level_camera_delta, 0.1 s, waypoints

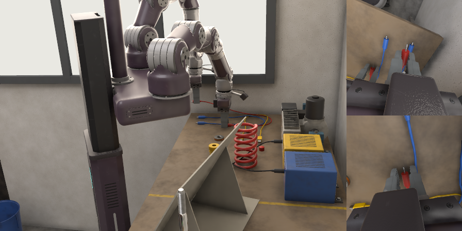R 183 654 1618, 0 100 0, 23 0 97, 24. L 68 570 1714, 0 100 0, 4 0 100, 13. Base. Camera 1450, -2 35 94, 100 7 0

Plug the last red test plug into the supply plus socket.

R506501499500500500500 L500500500500500500488 B500500500
